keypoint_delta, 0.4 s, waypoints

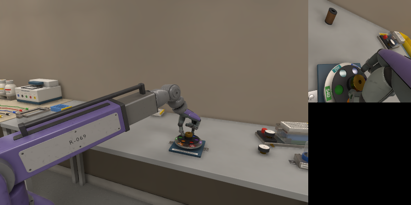R 158 364 789, -1 100 -1, 91 1 42, 16, tips 16 22 121, 15 73 122, 7 33 71, -7 29 66, -17 31 58. Base. Camera 431, 0 27 96, 100 0 0

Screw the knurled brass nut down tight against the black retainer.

R500498499525501477479500526t500498501i500502501m499502510r499503512l499502511 B500500500
